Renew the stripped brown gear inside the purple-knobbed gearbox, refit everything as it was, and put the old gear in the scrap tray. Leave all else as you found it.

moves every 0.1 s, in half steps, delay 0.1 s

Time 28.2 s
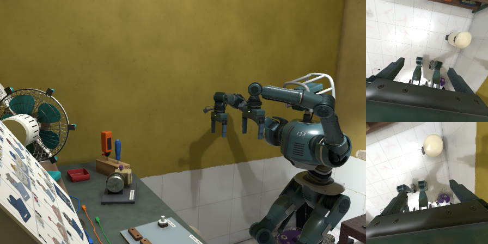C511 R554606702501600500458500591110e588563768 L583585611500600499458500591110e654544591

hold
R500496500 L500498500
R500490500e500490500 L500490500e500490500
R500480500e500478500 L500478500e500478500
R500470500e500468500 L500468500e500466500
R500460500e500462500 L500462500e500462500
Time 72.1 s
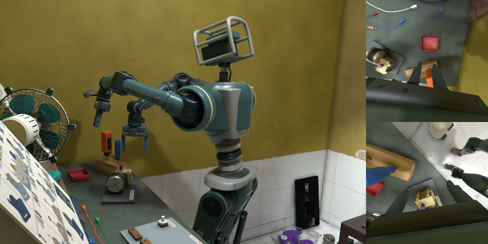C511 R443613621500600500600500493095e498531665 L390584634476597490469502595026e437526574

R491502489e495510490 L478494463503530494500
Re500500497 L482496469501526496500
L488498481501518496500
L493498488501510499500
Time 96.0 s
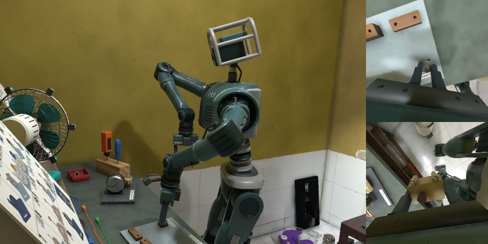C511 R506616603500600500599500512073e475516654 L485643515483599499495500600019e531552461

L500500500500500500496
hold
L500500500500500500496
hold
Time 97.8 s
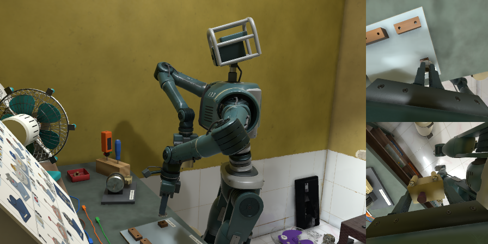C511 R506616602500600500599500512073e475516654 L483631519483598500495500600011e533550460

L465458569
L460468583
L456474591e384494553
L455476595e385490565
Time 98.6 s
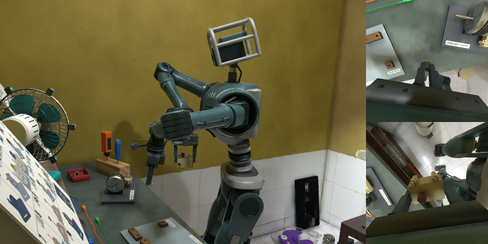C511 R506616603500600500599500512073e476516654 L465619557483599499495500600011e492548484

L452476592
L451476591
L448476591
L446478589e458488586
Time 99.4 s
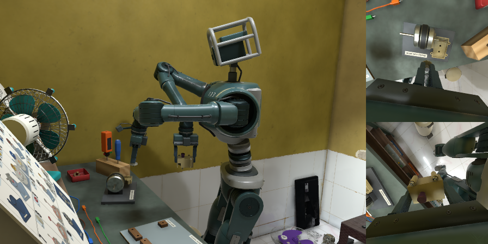C511 R506616603500600500599500512073e475516654 L444614591483599499495500600011e474547520

L456544544
L467556529
L479562513
L489560506
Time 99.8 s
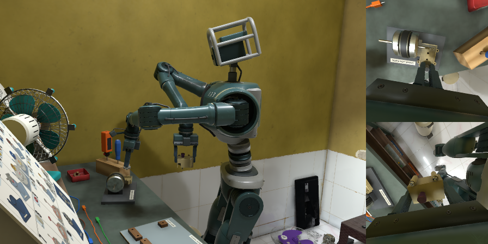C511 R506616603500600500599500512073e475516654 L437624598483599499495500600011e472553530

L496544502
L500528500
L500512500
hold
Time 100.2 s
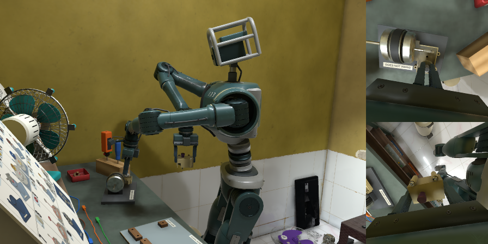C511 R506616603500600500599500512073e475516654 L436631599483598499495500600011e473557532

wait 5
L500502500
L501506499
L501510499
L501512499
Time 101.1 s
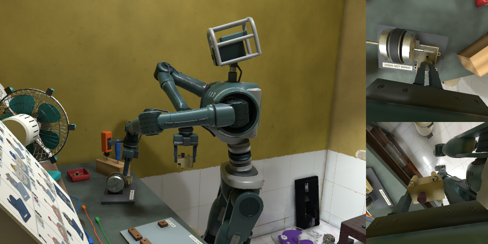C511 R506616603500600500599500512073e475516654 L436632598483598499495500600011e473558532

L500516500
L500516500
L500516500
L500510500
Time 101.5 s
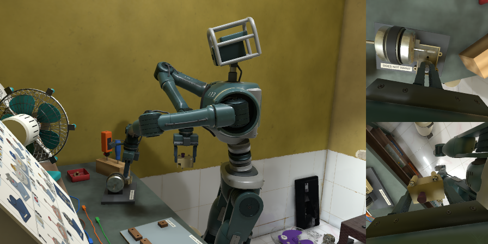C511 R506616603500600500599500512073e475516654 L436635598483598499495500600011e473559532

hold
hold
L500504500500500500515
hold
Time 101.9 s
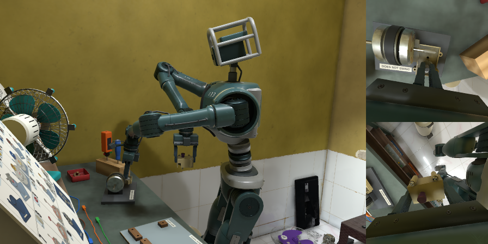C511 R506616603500600500599500512073e475516654 L436635598483598499495500600015e473559532

hold
hold
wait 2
L500488500
L499472499
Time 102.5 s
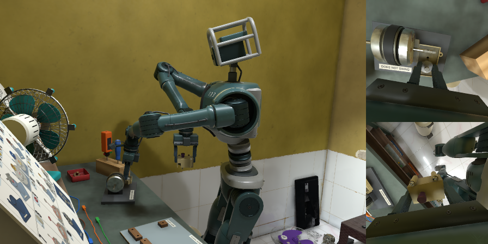C511 R506616603500600500599500512073e475516654 L436636598482598499496500600026e473559532

L497448497500498500500
L497432494500494500540
L490430482497488500540
R497500500 L482438469497480500540
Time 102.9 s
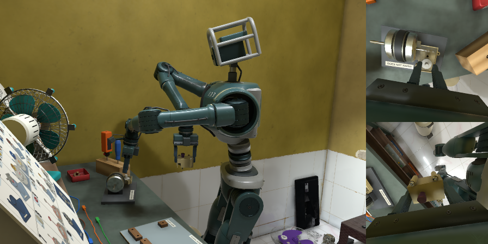C511 R506616603500600500599500512073e475516654 L436624597482598499492500600031e472552529

R489498500 L473448458497472503534
R476496502 L469454449497466503500
R453494503 L467458444496462502500
R431492504 L464460445496462502500
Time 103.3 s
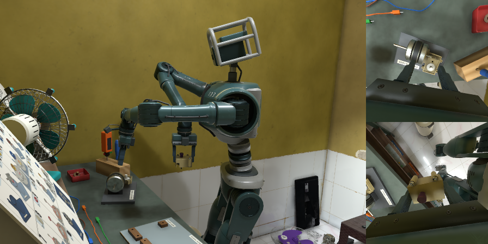C511 R502616603500600500599499512073e476516658 L430613588482598493471502596067e473546525

R408490504 L464460445496462504500
R395488503 L467458444496462504500
R391488502 L467458444494462503500
R391490499500500503500 L467460444496462502500
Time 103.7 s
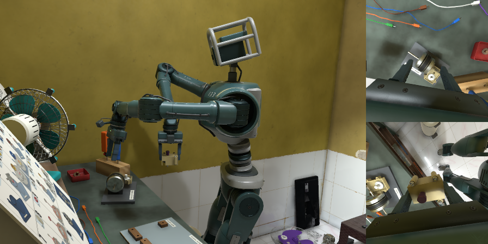C511 R482614603501600500599499512073e476518667 L423604576482597485445503584070e473542522

R391492496e496514504 L467460444497462503500
R391492494e494514492 L466458443496462504500
R392496492 L467458444496462504500
R395502489 L469458446496462502500
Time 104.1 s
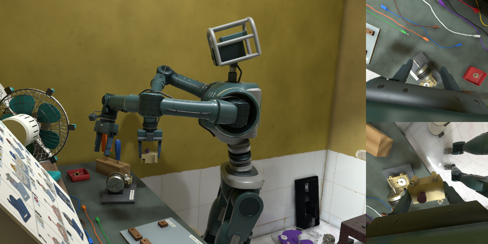C511 R459612603500600500599500512073e475522666 L416595564485596478424504565070e474538520

R403512486 L469460446496462502500
R413520484 L467460447496464504500
R436532487 L473466453496468504500
R456538489 L478472463497474503500
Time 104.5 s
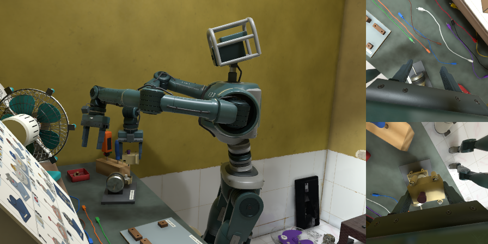C511 R438616599501600500599499512073e471531660 L409586552491595472408503539070e474535522

R476534494 L485480475499482501500
R491524497 L491488483499490501500
L496494493499496501500
hold
